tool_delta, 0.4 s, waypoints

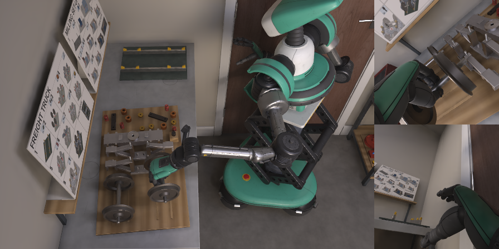R 244 1263 1419, -98 15 -14, -18 -95 24, 96, tips 15 -12 123, 21 106 124, 4 106 125, -13 107 122, -28 104 102. L -96 1162 654, 0 100 0, 100 0 0, 0, tips 17 -40 123, 22 -57 125, 4 -54 125, -13 -55 121, -28 -52 109. Base. Camera 1299, -1 79 61, 100 1 0

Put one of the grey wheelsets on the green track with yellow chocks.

R498500498500500500500t500500500i500500500m500500500r500500500l500500500 L601492434498498505499t502470483i498518492m500508495r501504498l500501500 B500500500
